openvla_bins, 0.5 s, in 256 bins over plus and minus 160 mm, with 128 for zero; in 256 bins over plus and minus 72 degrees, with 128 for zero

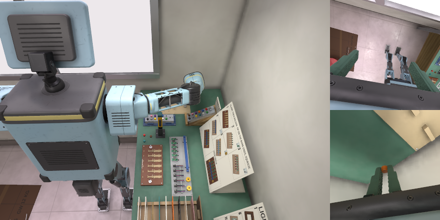R 232 -143 1510, 25 26 93, -82 -44 35, 13. L -695 -324 1133, 0 63 77, 100 -3 2, 110. Base. Camera 1146, 0 -64 -77

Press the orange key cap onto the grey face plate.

58 162 88 125 147 155 0 128 128 128 128 128 128 255 128 128 128
